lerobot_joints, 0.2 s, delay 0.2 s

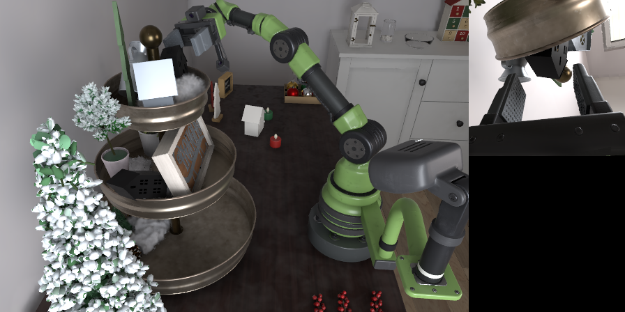R joints 37 46 40 -48 -136 153, 383 -76 1208, 34 92 -17, -91 37 18, 61. Camera 204 700 1468, 8 -82 -57, -100 -9 -1
{"j1.pos": 36.8, "j2.pos": 45.9, "j3.pos": 39.7, "j4.pos": -47.8, "j5.pos": -136.0, "j6.pos": 153.1, "grip.pos": 64}

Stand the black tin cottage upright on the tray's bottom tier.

{"j1.pos": 31.7, "j2.pos": 47.0, "j3.pos": 39.0, "j4.pos": -47.7, "j5.pos": -136.5, "j6.pos": 149.3, "grip.pos": 64}
